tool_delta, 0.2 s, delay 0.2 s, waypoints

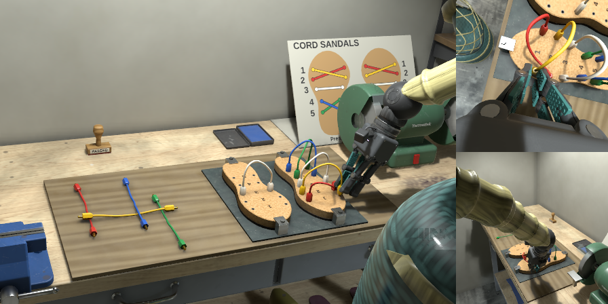R 343 737 1312, -40 91 -14, -35 -2 93, 13. Camera 1652, 4 46 89, 100 -8 0

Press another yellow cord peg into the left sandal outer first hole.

R497499508501499500487
